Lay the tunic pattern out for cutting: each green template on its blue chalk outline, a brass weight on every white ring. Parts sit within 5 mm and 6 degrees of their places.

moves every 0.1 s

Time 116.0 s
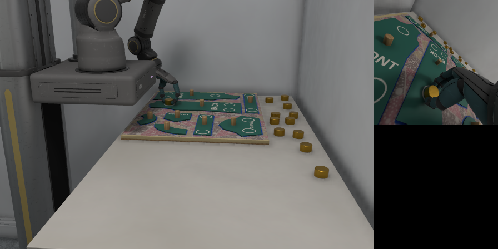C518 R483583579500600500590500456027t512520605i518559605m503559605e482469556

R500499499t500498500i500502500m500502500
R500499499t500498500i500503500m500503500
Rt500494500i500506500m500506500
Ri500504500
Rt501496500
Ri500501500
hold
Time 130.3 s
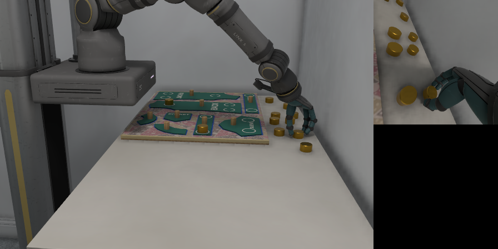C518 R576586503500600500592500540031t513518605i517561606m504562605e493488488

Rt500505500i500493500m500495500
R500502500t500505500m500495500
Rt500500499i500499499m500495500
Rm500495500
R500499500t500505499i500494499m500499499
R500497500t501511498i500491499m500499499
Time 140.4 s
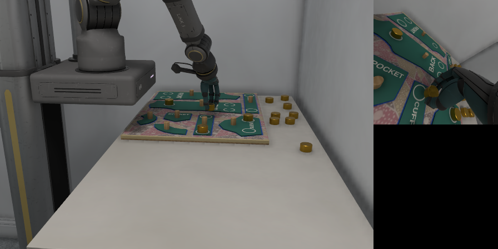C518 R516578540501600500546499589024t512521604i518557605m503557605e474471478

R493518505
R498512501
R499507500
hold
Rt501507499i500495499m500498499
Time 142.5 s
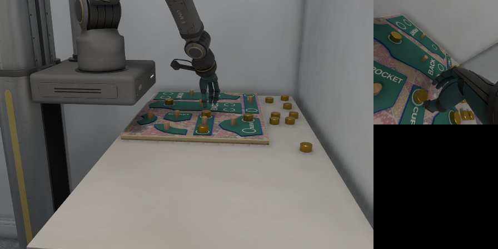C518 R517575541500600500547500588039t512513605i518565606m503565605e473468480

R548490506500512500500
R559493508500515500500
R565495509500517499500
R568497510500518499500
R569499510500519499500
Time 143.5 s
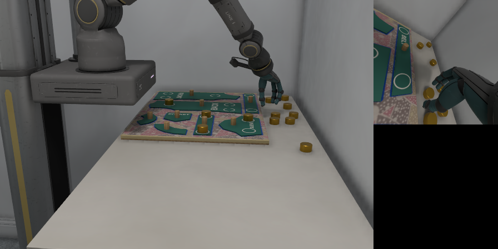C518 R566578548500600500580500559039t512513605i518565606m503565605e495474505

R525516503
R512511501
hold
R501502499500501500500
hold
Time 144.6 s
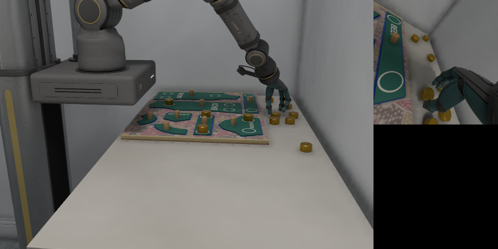C518 R570584548500600500583500555039t512514605i518565606m503565605e499481509

R500513500t501507500i500494500m500495500
R500509500m500495500
R500505500t500505500i500494500m500495500
Rt500505500i500494500m500495500
Rt499500500i500498500m500495500
Rm500495500
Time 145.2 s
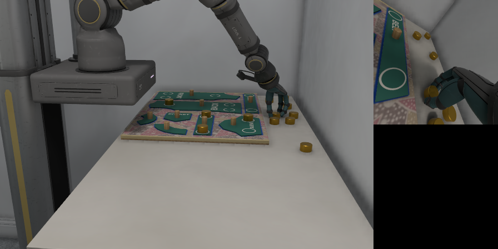C518 R570587549500600500583500555026t513520605i518558606m503557606e500484509

Rt500505499i500495499m500499500
R500498499t501511497i499492498m500499499
R500492499t501512497
R500485499m500498498
R500479500i500492498
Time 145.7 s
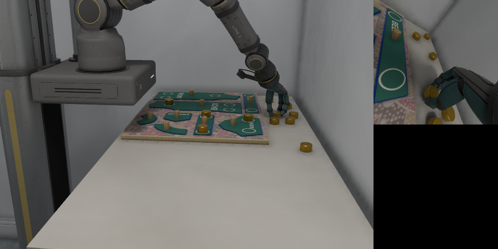C518 R570585548500600500583500555024t513521604i517557606m503557605e500483509

R499478500m501497499
R500483500t501511498i500491498
Rt501512497
Rt501514497i499490497m500496499
hold
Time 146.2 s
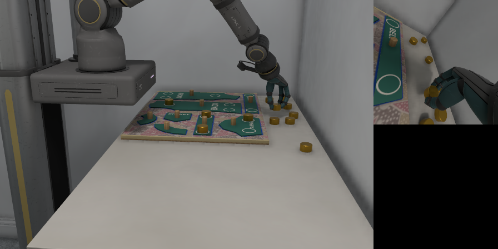C518 R570580548500600500583500555024t513521604i518557606m504557605e498478510

hold
R496491501
R491484504
R479480512
R466482520
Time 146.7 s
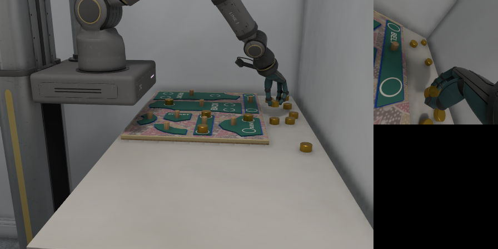C518 R568576550500600500583500555024t512521605i518557606m503557605e496475510

R453485528
R445489533
R440492536
R438494537e482477517
R437495536e482480518
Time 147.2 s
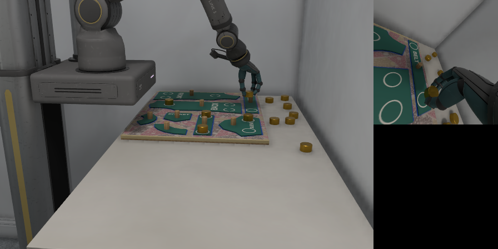C518 R547572563501600500583499555024t512521605i518557606m503557605e489463516

R437496536e483482520
R438497536e484484524
R438498537t503514497e486487526
R438499537e487490527
R438500537e489493529
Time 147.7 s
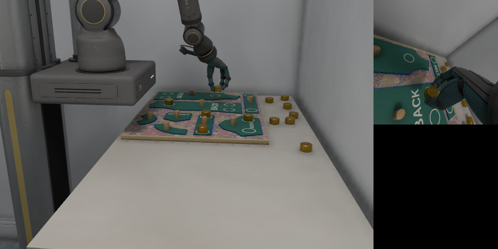C518 R523571578500600500583499555024t513521605i518557606m503557605e483457525

R438502536e491497530
R438502536e492500532
R438504536e494504533
R438505537e495507535
R439507536e498513537
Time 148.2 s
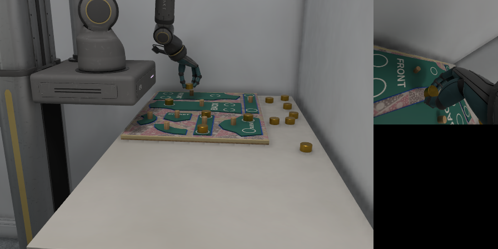C518 R501572592500600500583499555024t514521605i518557606m503557605e480457537

R441511534
R451516528t500513497
R462522521
R477523513
R488521506
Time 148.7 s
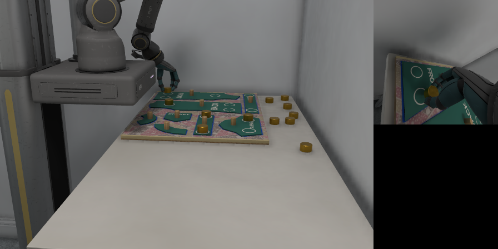C518 R480579604500600500583500555024t513521605i518557605m503557605e482466552

R496515502
R499510500
hold
Rt501510497i500493498m500497499
Rt500504500i500498500m500499500
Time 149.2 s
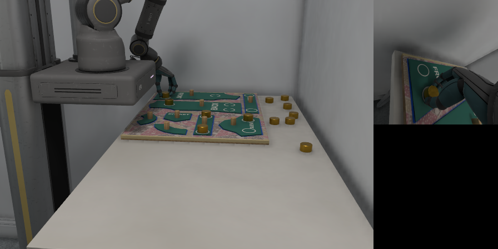C518 R479583605500600500583500555024t513520605i518557605m503557605e483470555

R501499499t500499500i500501500m500501500
Rt500499500i500501500m500502500
Rt500498500i500502500m500502500
Rt500498500i500502500m500503500
Rt500495500i500505500m500505500
Rt500495500i500506500m500506500
R500499499
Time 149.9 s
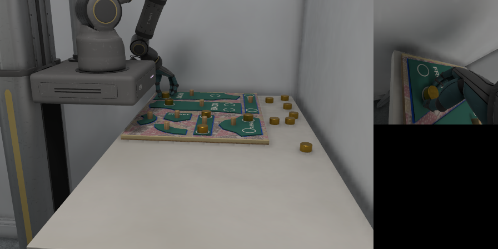C518 R479583605500600500583500555037t512514605i518564606m503564605e483470554

hold
hold
R500490499
R501482499
R504475499
R509474498
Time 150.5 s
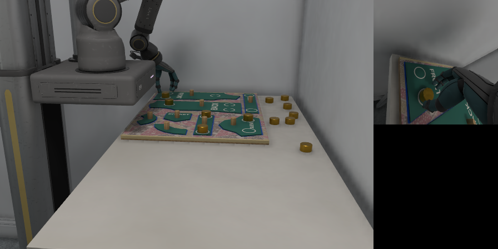C518 R479578605500600500583500555040t512513605i518565606m503565605e481466552

R523479498500501500500
R539484497500502500500
R555489496500503500500e506493478
R565491495500503500500e509497479
R571492495500504500500e511501481
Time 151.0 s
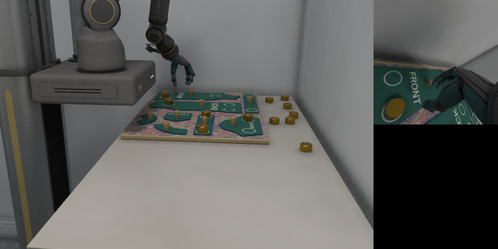C518 R494573604500600500585500553040t512513605i518565606m503565605e481461545

R574493495500504500500
R574495495500504500500
R574496495500504500500
R573497495500504499500
R574498495500504499500
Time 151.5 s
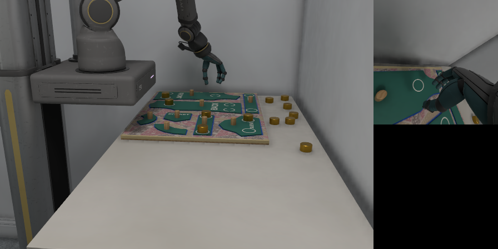C518 R523571603500600499587501548040t512513605i518565606m503565605e485463541

R573500495501504499500
R574501495e520525500
R574503495501503499500e523531498
R574505495500504499500e527539495
R573511496500504500500e529549494
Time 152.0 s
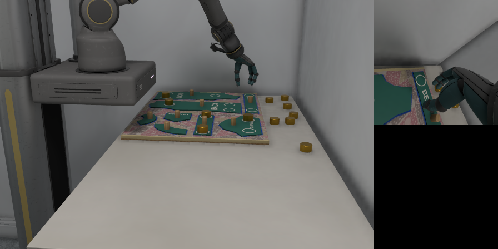C518 R552572601500600500590500544040t512513605i518565606m503565605e493473540

R570517496500504500500
R559522495
R546522495
R529518496500501499500
R515512497
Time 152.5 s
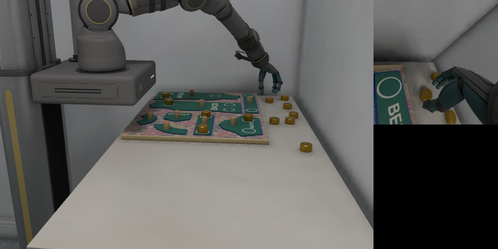C518 R575580599500600499591501541040t512513605i518565606m503565605e502494539

hold
hold
hold
hold
R500504499
R499508499
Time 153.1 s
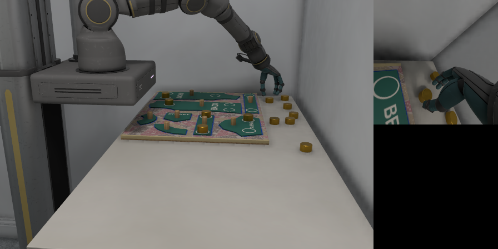C518 R576581599500600499591500540040t512513605i518565606m503565605e502496539

R499513499
R499515499t500506500i500496500m500497500
R500513499t500508500i500494500m500495500
R500509500i500494500m500495500
R500504500t500507500i500494500m500495500
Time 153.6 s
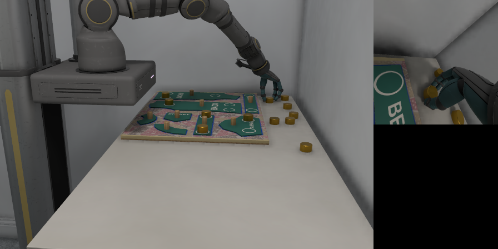C518 R575587599500600499591500540029t512519605i518560606m503561605e502500540

Rt500501500i500493500m500495500
Ri500498500m500495500
Rt501504499i500497499m500499500
Rt501511497i499495498m500500499
R500497499t502515496i499492498m500499499
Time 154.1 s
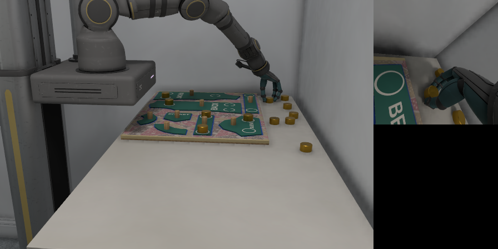C518 R575587599500600499591500540025t512520605i518558606m503558605e502500541

R500491499m500497499
R500484499t501512497i500491498
R500479499
R500478499i500490497
R500483499t501512497
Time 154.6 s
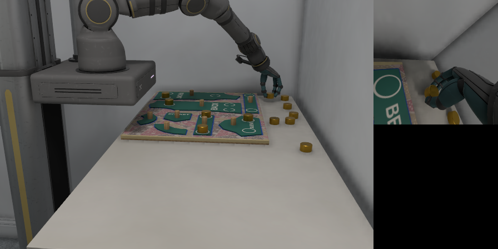C518 R575582599500600499591500540024t513522604i518558606m503558605e502497539

Rt501513497m501496499
Ri499490498
hold
hold
hold
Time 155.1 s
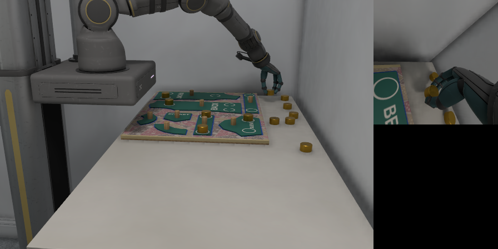C518 R575580599500600499591500540024t512522605i518558606m504558605e502495539

R496491500
R490483501
R476479505
R460481508
R445485511e478452513
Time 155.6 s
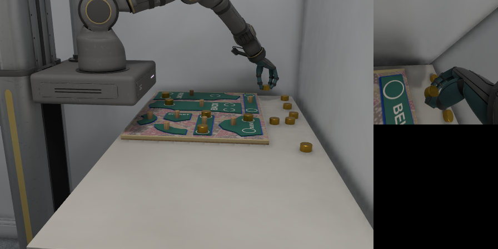C518 R570575601501600499591500540024t512522605i518558606m504558605e500487539

R435488512
R430491513
R428493513500501501500
R428495514
R428497514
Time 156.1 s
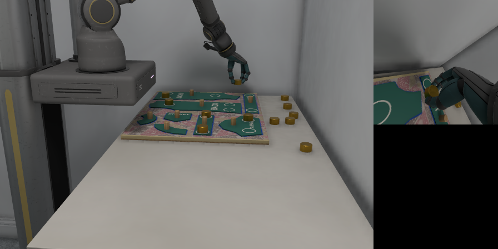C518 R543571607500600499592500540024t512522605i518558606m504558605e489470546

R427498515
R427499514
R428500514
R428501515
R428503515
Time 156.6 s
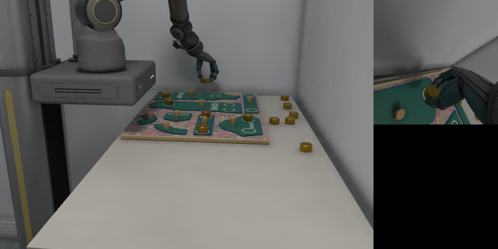C518 R514571613500600500592500540024t512522605i518558606m504558605e480464551

R428505515
R429508514
R433511513
R443517511
R456522509e496520523
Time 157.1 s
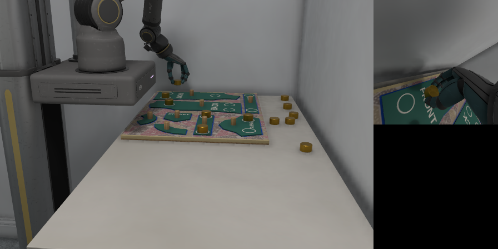C518 R487575619500600499592500540024t512522605i518558606m504558605e474465560

R473524505
R486522503
R495515500
R499509499
R500504499501500500500
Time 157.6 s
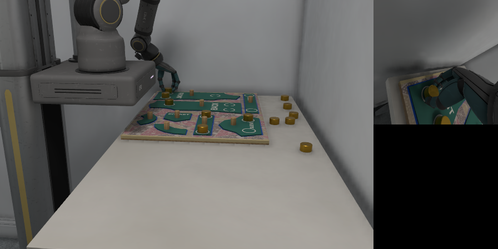C518 R480583621500600499592500540024t512522605i518558606m504558605e474472565

R500502499t501510498i499492498
Rt500503499i500497499m500499499
R500499499t500499500i500501500m500501500
Rt500499500i500502500m500502500
Rt500499500i500502500m500502500
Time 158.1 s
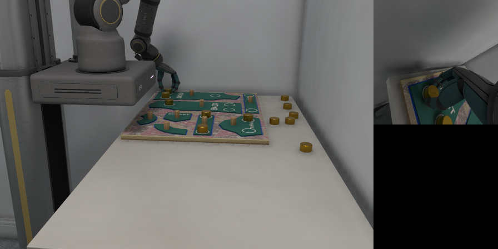C518 R480583621500600500592500540027t512520605i518559606m504559605e474472565

Rt500498500i500503500m500503500
Rt500494500i500505500m500506500
Ri500505500
Rm500503500
hold
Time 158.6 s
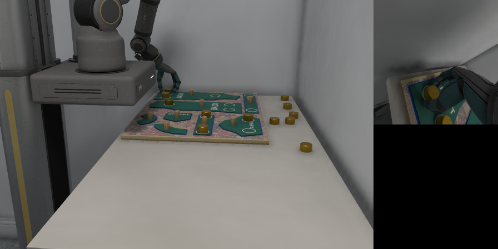C518 R480583621500600500592500540038t512514605i518565606m503565605e474472565

R501494499i499500500
R501485499
R502474498t501500500
R504466494500501500500
R511466484500505500500
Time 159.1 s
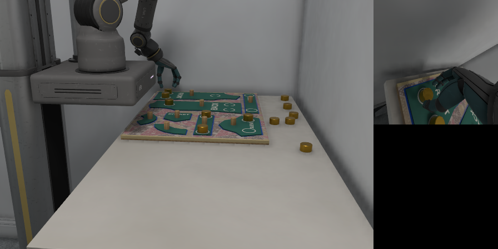C518 R481577620500600500592500540039t513514605i517565606m503565605e473467562

R520475471500510500500
R530484457500515500500
R537491447500518500500
R542493441500520500500
R544494438499521500500
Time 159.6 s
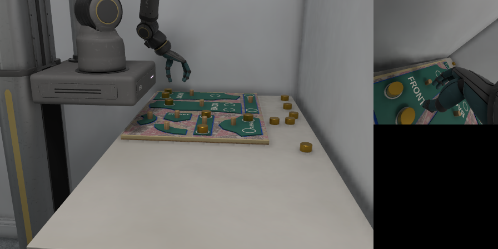C518 R492570605500600501598500522039t513514605i517565606m503565605e472458552

R544495437499521500500
R544496436499521500500
R543496436500521500500
R544497436500522500500
R544497437500522500500
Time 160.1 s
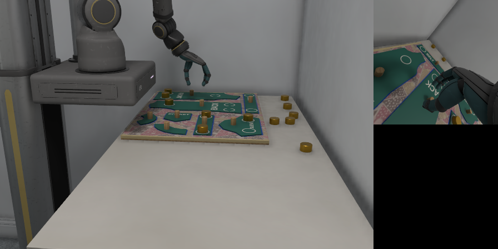C518 R507568583500600500600500496039t513514605i517565606m503565605e472453541

R544498437500522500500
R544498437500521500500
R544499437500521500500
R544500437499521500500
R544501437499521500500
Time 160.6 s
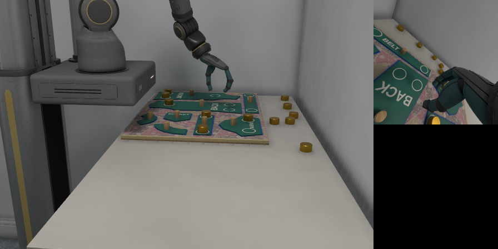C518 R526568555500600500593500464039t513514605i517565606m503565605e475453533

R544501437499521500500
R544502437500521500500
R544503436500522499500
R543504436500522499500
R544504436500522499500
